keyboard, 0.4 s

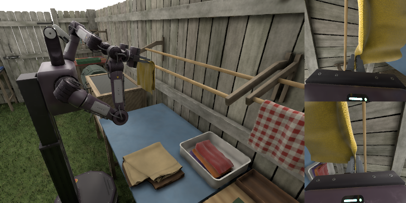R -29 206 978, 84 31 44, 27 -95 14, 5. L -118 207 1143, 84 31 44, -27 95 -14, 5. Base. Camera 811, 0 44 90, 100 1 0

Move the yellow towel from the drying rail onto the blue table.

R> f55 s1 k2 e2 j4 x5 L> d4 f54 w1 k1 e2 j3 x2
